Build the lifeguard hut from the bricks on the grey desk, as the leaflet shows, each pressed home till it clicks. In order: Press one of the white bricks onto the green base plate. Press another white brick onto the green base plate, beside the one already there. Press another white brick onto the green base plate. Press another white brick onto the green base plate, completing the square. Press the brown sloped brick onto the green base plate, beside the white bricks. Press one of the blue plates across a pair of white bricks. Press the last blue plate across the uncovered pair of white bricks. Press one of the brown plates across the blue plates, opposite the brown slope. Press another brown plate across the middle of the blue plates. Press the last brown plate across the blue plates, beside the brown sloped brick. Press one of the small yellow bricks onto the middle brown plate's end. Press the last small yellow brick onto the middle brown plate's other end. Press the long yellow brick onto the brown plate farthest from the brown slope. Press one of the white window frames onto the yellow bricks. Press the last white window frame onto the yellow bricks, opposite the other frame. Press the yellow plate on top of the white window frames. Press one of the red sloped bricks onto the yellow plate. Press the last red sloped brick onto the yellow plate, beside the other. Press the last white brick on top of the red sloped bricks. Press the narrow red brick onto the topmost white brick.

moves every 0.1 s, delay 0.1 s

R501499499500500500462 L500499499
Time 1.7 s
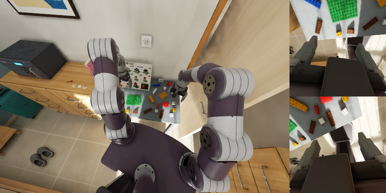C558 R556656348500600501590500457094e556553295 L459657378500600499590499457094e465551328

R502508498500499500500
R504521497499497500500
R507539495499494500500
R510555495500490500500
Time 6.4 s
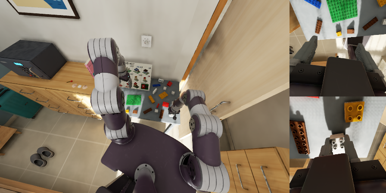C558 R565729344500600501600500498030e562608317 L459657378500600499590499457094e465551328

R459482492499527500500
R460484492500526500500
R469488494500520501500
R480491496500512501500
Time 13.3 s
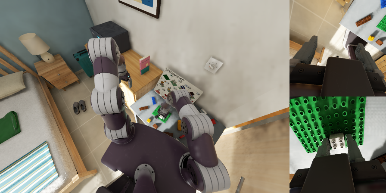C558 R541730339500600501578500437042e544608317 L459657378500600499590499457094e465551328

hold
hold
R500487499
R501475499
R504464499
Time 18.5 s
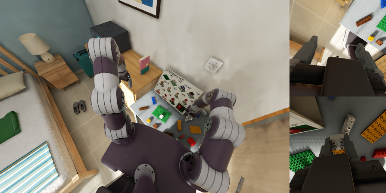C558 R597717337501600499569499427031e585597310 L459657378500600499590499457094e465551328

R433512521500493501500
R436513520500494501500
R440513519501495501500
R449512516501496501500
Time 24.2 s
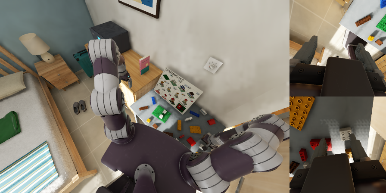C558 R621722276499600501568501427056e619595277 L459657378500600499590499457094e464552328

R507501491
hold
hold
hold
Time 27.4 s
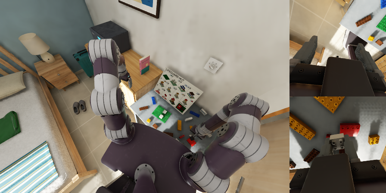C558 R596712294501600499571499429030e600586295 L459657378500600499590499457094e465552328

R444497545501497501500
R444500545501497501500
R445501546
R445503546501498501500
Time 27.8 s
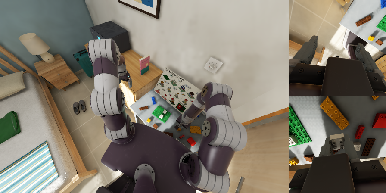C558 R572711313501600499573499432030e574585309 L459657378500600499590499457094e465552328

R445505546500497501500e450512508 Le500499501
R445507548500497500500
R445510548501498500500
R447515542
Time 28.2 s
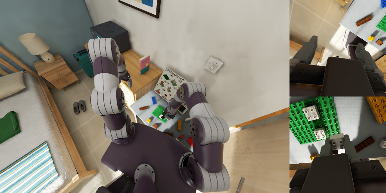C558 R549714333501600499575498434030e552589313 L459656378500600499590499457094e465551328

R451519539501498501500
R461522531
R473524521
R486521511
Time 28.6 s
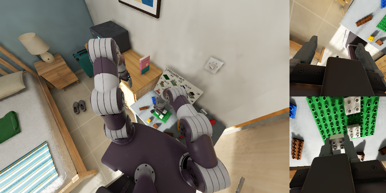C558 R531722348501600499577498436030e539602316 L460657378500600499590499457094e465551328

R494515504
R498508500
hold
hold
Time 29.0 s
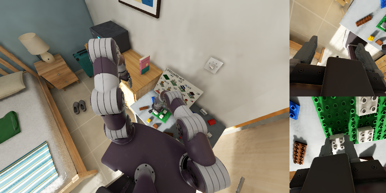C558 R528728350500600500577500436030e536610316 L459656378500600499590499457094e465551328

R501499499
hold
hold
R501499499
hold
R501499499
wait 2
R501501498500499501500
R501503498
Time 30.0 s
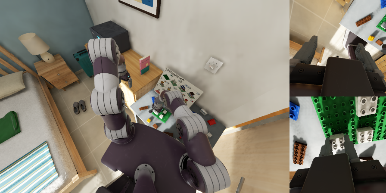C558 R529728350500600500577500436030e537610316 L459656378500600499590499457094e465551328

R500503499
R500501499
R500500499
R500500499
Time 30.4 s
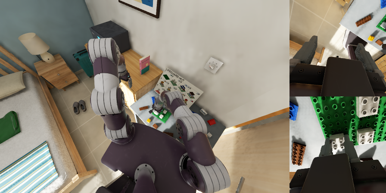C558 R529729350499600500577500436030e537611316 L459656378500600499590499457094e465551328

R500501499
R501502499
hold
hold
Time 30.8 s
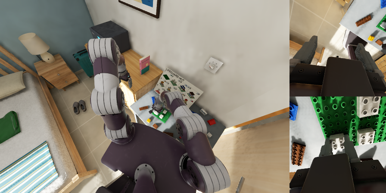C558 R529729350499600500577500436030e537612317 L459656378500600499590499457094e465551328

R501503499
R501505499
R501507499
R501506499
R501506498
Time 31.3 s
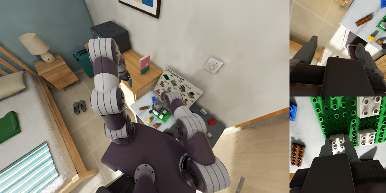C558 R529730350499600500577500436030e537613317 L460656378500600499590499457094e465551329

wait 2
R501503498
R501500498500500500512
R501499498
hold
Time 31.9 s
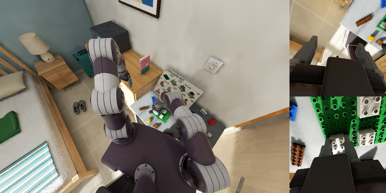C558 R529730350499600500577500436038e537613317 L459657378500600499590499457094e465551328

hold
hold
R500499499
hold
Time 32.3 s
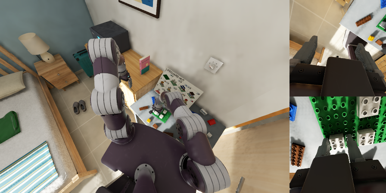C558 R529730350499600500577500436042e537612317 L459656378500600499590499457094e465551328

hold
hold
R500488499
R501475499
R504464498
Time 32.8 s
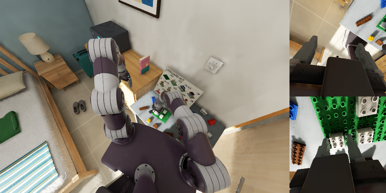C558 R529727350499600500577501436042e537611316 L459656378500600499590499457094e465551328

R511461494500501499514
R529469486500502499500
R548481478500503500500
R559491472499504500500
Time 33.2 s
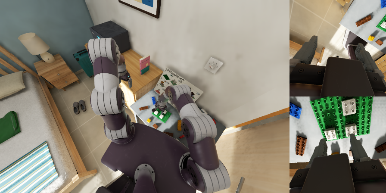C558 R537714346500600501576501435056e541596315 L460656378500600499590499457094e466551328

R563496470499504500500
R563500470499505500500
R563502470500506499500
R563504470500506499500
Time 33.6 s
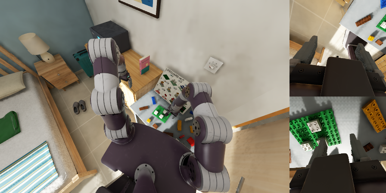C558 R562713334499600500572501430056e558590314 L459656378500600499590499457094e465551328

R563505469500506499500
R563506470500506499500
R563506469499506500500
R563507470499506500500
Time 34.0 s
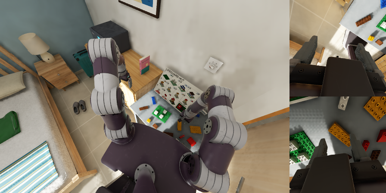C558 R588715322500600500566501425056e580590309 L459656378500600499590499457094e465551328

R563507470500506499500
R563508470500506499500
R563507470500506499500
R563508470500506499500
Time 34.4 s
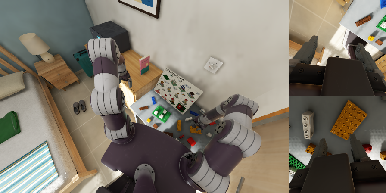C558 R614719310499600500559501419056e600594298 L459656378500600499590499457094e465551328

R562508471500505499500
R556508473
R548506477500502499500
R534504483499502499500
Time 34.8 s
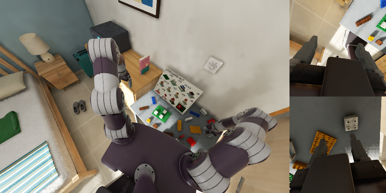C558 R638722299499600501555501416056e615600285 L459656378500600499590499457094e464551328

R521502489
R510500495
hold
hold
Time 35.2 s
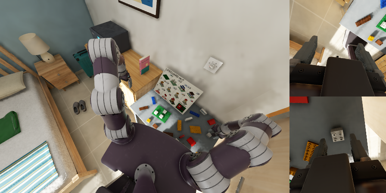C558 R646723296499600500553500415056e620603280 L459656378500600499590499457094e464551328

R500499499
hold
hold
R499499499
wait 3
R499505500501500500492
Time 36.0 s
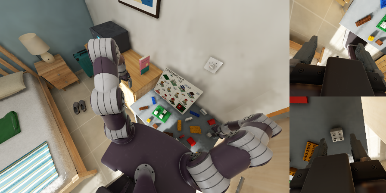C558 R646723295500600500553500415056e620603280 L459656378500600499590499457094e464551328

R499512500
R499518500
R500520499
R500514499
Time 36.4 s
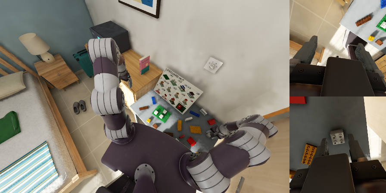C558 R646727296499600500553501415048e620608280 L459656378500600499590499457094e464551328

R500506499500500499500
R499501500
hold
hold
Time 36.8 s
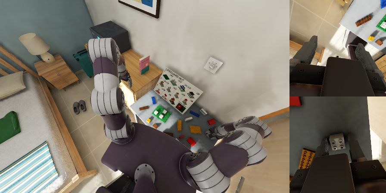C558 R646732296500600500553500415048e620612281 L459656378500600499590499457094e464551328

R500499499500500500472
hold
hold
hold
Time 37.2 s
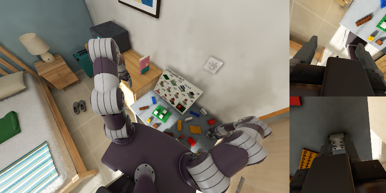C558 R646732296500600500553500415031e620612281 L459656378500600499590499457094e464551328

hold
hold
R496488502
R490476506500499500500
R472470516500498500500
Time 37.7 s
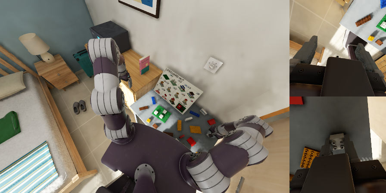C558 R645729296500600500553500415031e620610281 L459656378500600499590499457094e464551328

R454471527500497500500
R443476534500496501500
R439482536500495501500
R438488536500494501500
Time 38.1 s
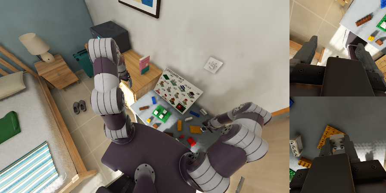C558 R627718308501600500557500418031e611597290 L459656378500600499590499457094e465551328

R438491536500494501500
R438493537500494501500
R437495537500494501500
R436497537500493501500
